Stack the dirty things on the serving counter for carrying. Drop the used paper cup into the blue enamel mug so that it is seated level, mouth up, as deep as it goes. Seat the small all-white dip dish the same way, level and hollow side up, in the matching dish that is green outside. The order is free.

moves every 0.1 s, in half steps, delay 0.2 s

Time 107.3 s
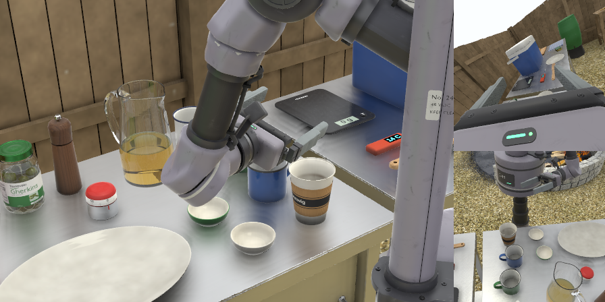C529 R520633518555507583578529445110e515556448

hold
R500502504496498500500
R501506512492496501500
R502510516488492503500
R504514521482490502500
R503516527477488503500
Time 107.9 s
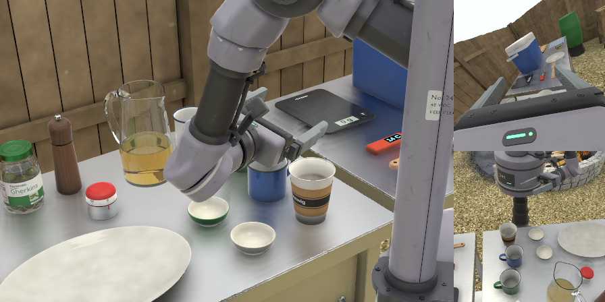C529 R521634520552512584580527446110e516554449

R504520533471486503500
R506524535469484504500
R506524535469482504500
R506524533467482504500
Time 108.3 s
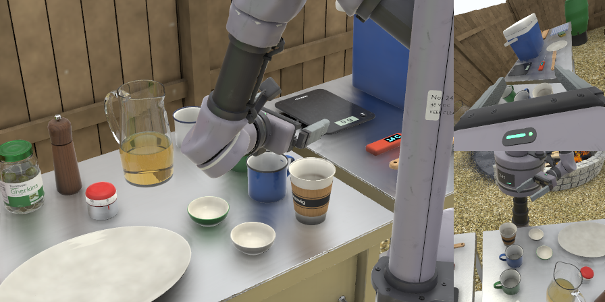C529 R522639527543530585585518450110e523547453

R508524533467482504500
R508524533469482504500
R508526531469484504500
R509528529467484504500
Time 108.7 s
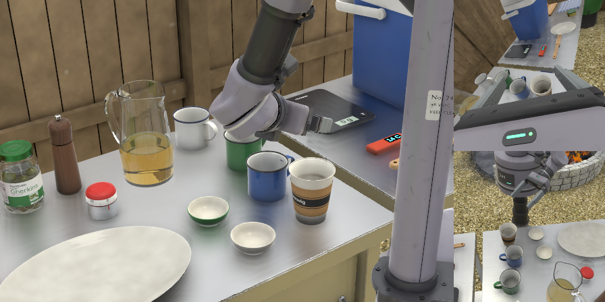C529 R523644535531551580591509459110e534540457

R509528529467482504500
R511528528469482504500
R511528526469484504500
R509530523469484504500
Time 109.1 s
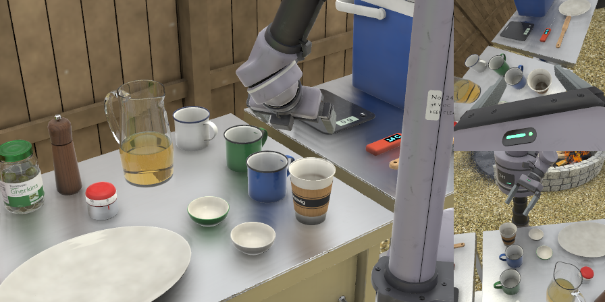C529 R526651541520570569595503469110e543537463

R509530521469484504500
R508528519471484505500
R506526515475486505500
R505524511479488504500
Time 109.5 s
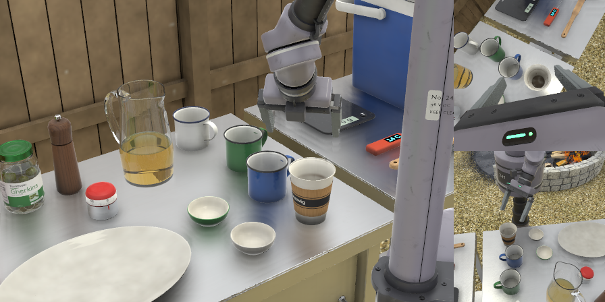C529 R528658546511584553598500481110e549538470

R505522509482490502500
R503520506486492502500
R502516502488492503500
R502514500490494501500
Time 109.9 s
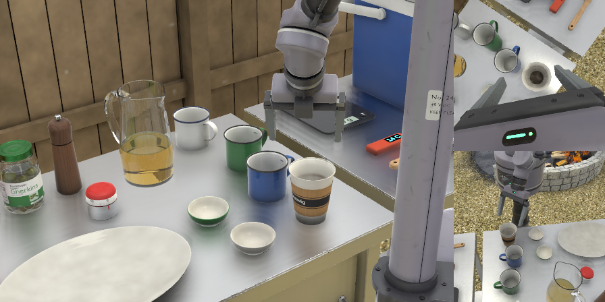C529 R529663548505591541599499489110e552541475

R502512500492496501500
R500508500494496501500
R500504500
hold
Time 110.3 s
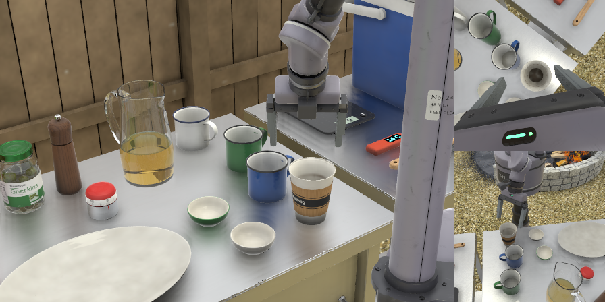C529 R529665549503594535600500493110e553542477

hold
hold
R508502501
R514510504
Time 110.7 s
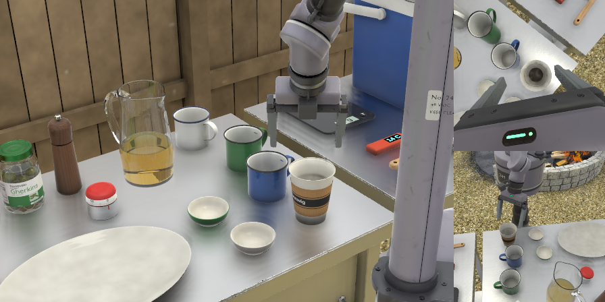C529 R529665549503594535600500493110e553543478

R514530504
R510548503
R506554503
R502552500500500500486
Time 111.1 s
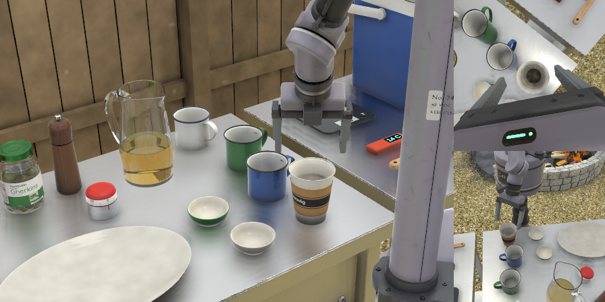C529 R532672549503594535600500493110e553546481

R500542500
R500532500
R500522500
R500514500
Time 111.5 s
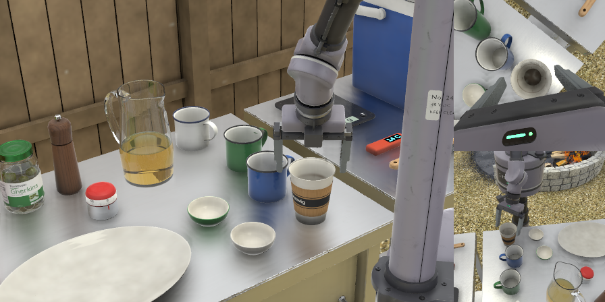C529 R532682549503594535600500493096e551552485

R500510500
R500508500
hold
hold
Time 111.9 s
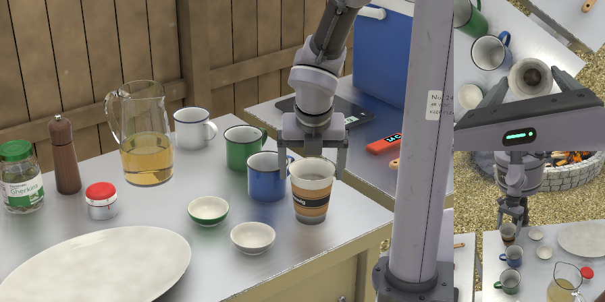C529 R532684549503594535600500493096e550554486

hold
R500500500500500500497
R500500500500500500496
hold
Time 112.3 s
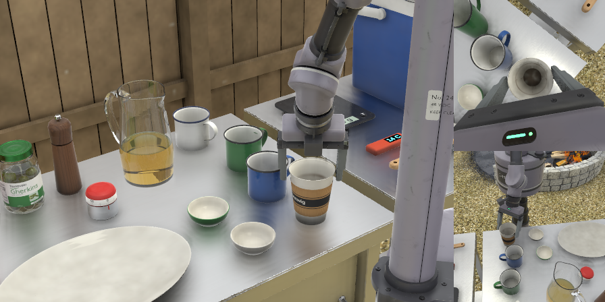C529 R532684549503594535600500493096e550554486

hold
R500500500500500500497
hold
R500500500500500500497
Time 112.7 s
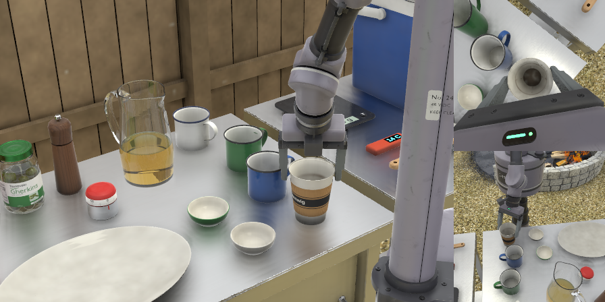C529 R532684549503594535600500493089e550554486

hold
hold
hold
R500500500500500500497
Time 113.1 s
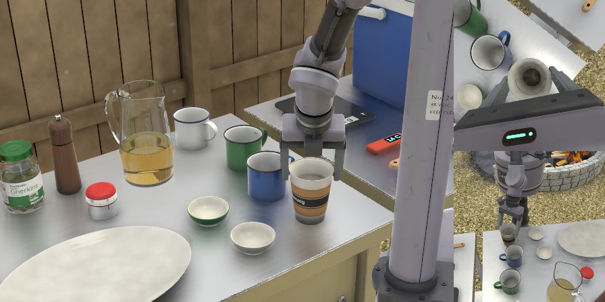C529 R532684549503594535600500493087e550554486

R500500500500500500496
hold
hold
hold
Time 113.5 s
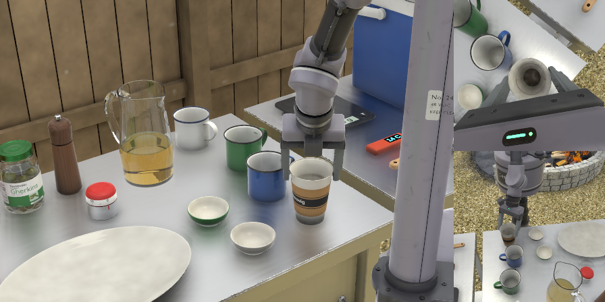C529 R532684549503594535600500493084e550554486

hold
hold
hold
hold
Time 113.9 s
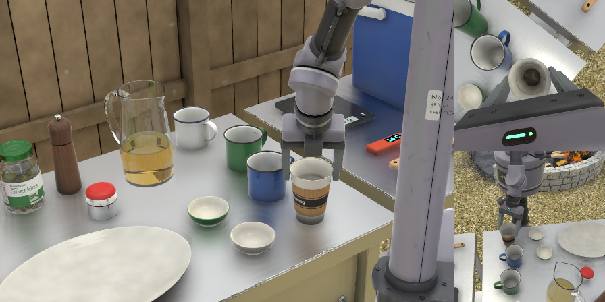C529 R532684549503594535600500493083e550554486

hold
hold
hold
hold
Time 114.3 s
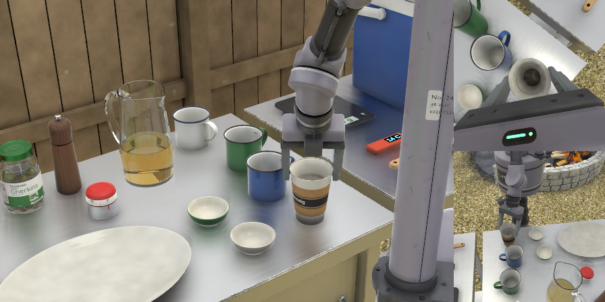C529 R532684549503594535600500493083e550554486

R500492500
R500482500
R500462500500498500500
R498444500500492500500
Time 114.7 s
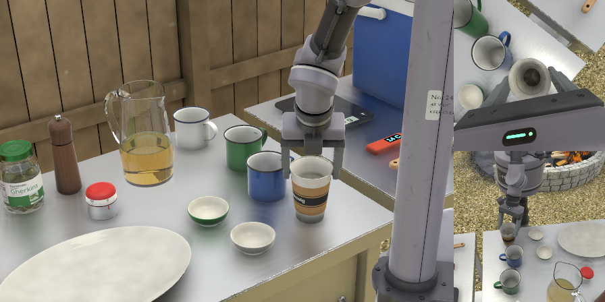C529 R532682549503594535600500493083e551553485

R496428502500486500500
R494420503500480500500
R489426505498480500500
R485438508498484500500
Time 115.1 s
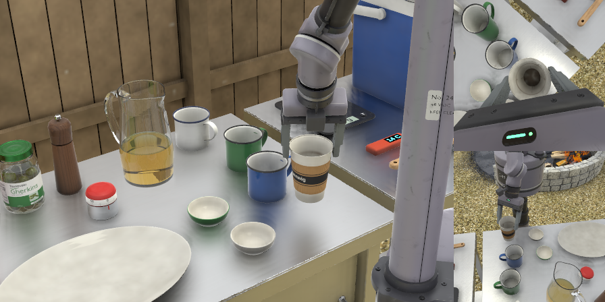C529 R531669550500593536600500501083e554546481

R480462512500490500500
R482484512500496500500
R489496509
hold
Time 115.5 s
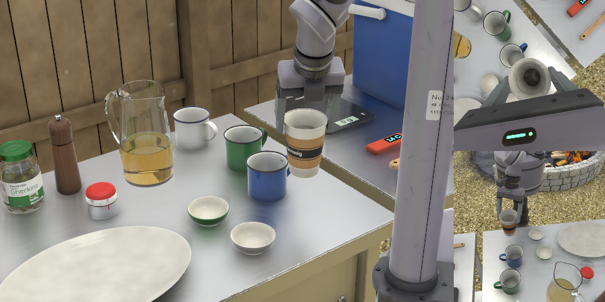C529 R527658552496594535599500512083e556539476

hold
hold
R493500509
R483500522
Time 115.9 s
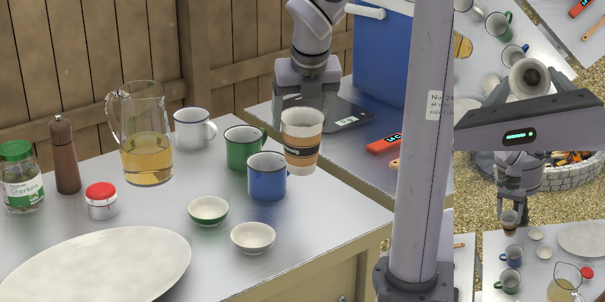C529 R527658552496594535599500512083e556540476

R467502538
R455504553500498500500
R448510562
R448514562
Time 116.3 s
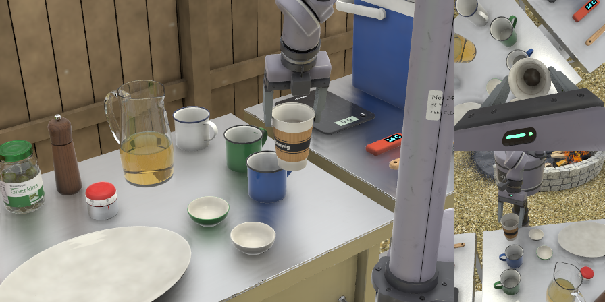C529 R522658559496594534599500512083e554543479

R460526548
R474538531
R488552517
R497562506
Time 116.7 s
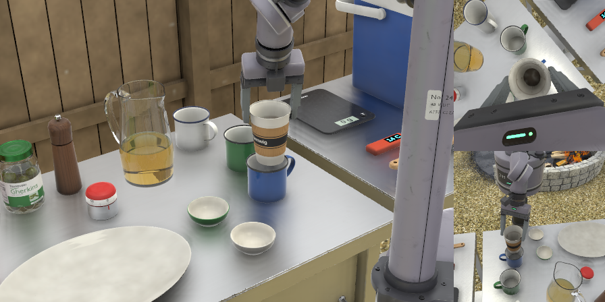C529 R511664571496594534599499512083e547559488

R500556502
R500544500
R500532498
R500522500
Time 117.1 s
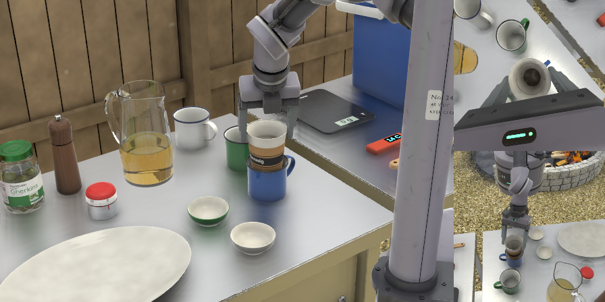C529 R511676572496594534599500512083e545567491

R500516500
R500510500
R500506500500500500496
R500504500500500500509
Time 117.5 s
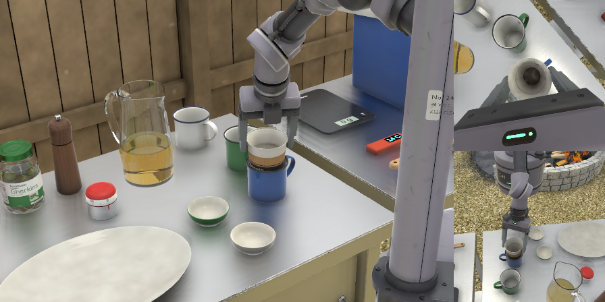C529 R511679572496594535599500512085e545569491

hold
hold
hold
R500500500500500500497
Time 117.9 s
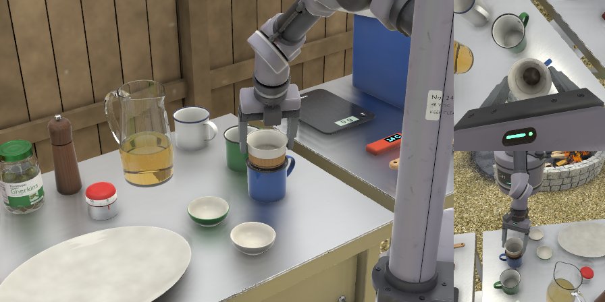C529 R511680572496594535599500512084e545569492

R500500500500500500509
R500500500500500500509
R500500500500500500509
hold
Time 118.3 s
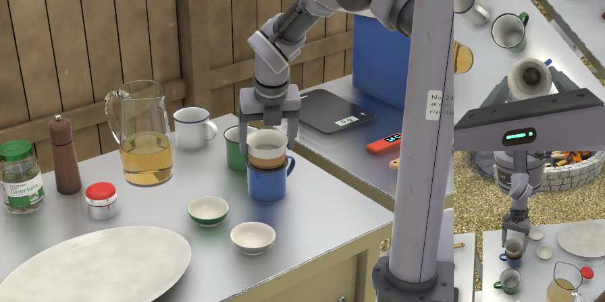C529 R511680571496594535599500512085e545569492

R500498500500500500497
hold
hold
R500498502500500500509
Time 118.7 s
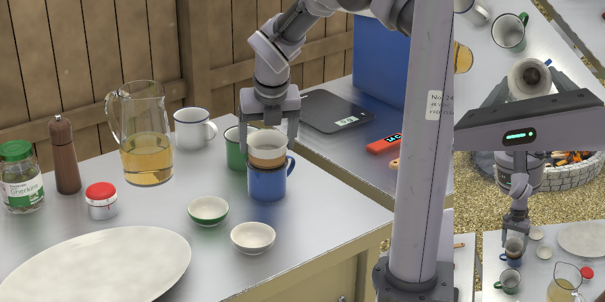C529 R511680571496594535599500512086e545569491

R500498502500500500509
R500500500500500500509
R500500500500500500509
hold
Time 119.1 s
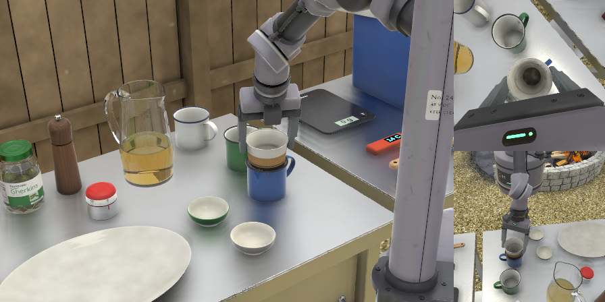C529 R511680572496594535599500512087e545569492

R500500500
hold
hold
R500500500500500500523
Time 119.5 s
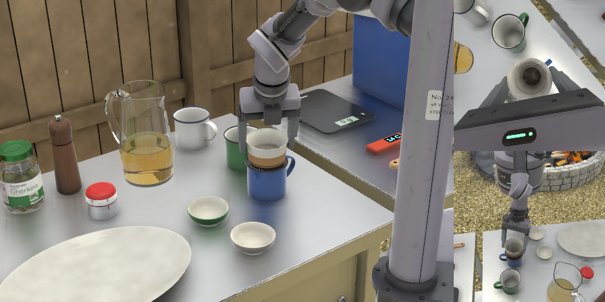C529 R511680572496594535599500512087e545569492

hold
hold
hold
hold
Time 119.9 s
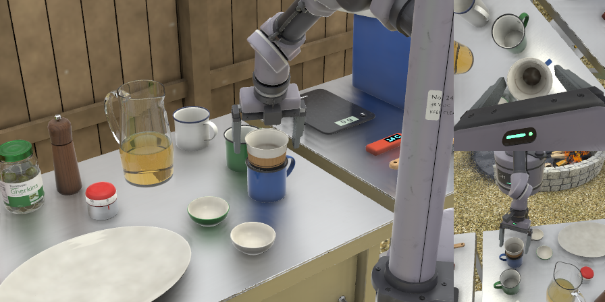C529 R511680572496594535599500512110e545569492

hold
hold
hold
hold
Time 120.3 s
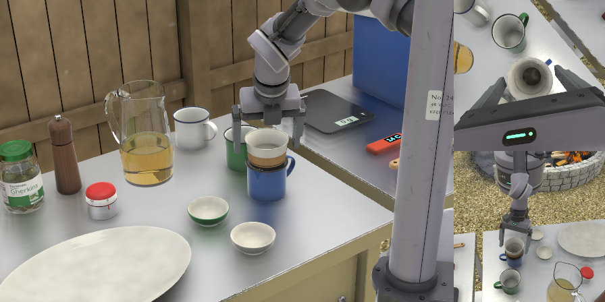C529 R511680572496594535599500512110e545569492

hold
R500490498
R500478498
R499464492
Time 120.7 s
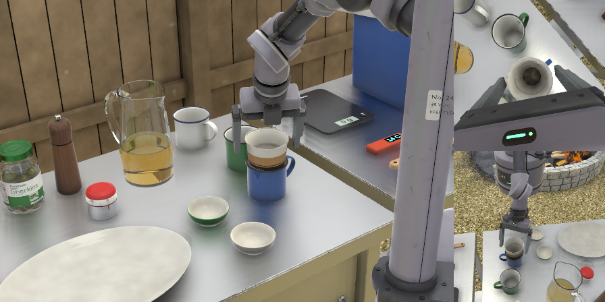C529 R511679572496594535599500512110e545568491

R496456481
R493458457498502500500
R490468432
R486480416498502500500
